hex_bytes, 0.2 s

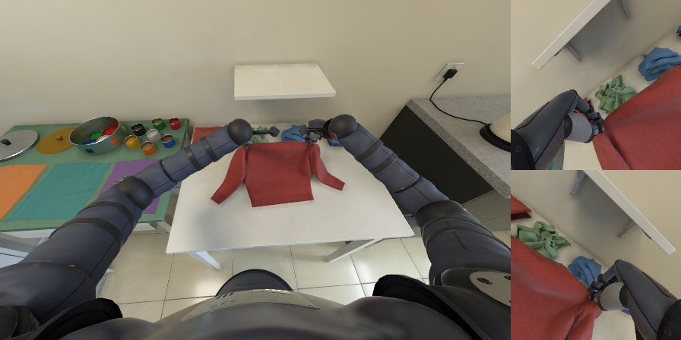R 222 487 515, -1 99 15, -7 -16 99, 0, tips 15 41 125, 22 53 126, 2 49 125, -12 47 122, -27 49 110. L -37 487 498, -1 99 16, 7 16 -98, 0, tips 15 -36 125, 21 -50 125, 6 -50 126, -12 -47 122, -28 -49 110. Base. Camera 663, 0 80 60, 100 0 0

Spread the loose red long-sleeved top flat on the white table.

8668676E275080B805FFF8008008008008008008008008008008008008008008007877986E688F7ED802FFF800800800800800800800800800800800800800800800800800800
